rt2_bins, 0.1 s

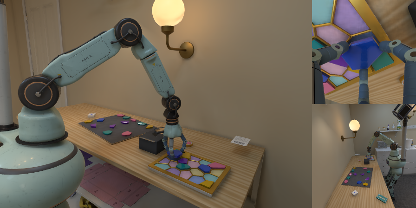R 449 -288 49, 10 -6 -99, 93 36 7, 59, tips 0 -37 146, 32 18 146, -33 18 146. Base. Camera -320 -722 493, 79 57 -23, 59 -81 2

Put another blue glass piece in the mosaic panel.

0 128 128 126 128 128 128 177 128 128 128 128 128 128 128 128 128 128 128 128
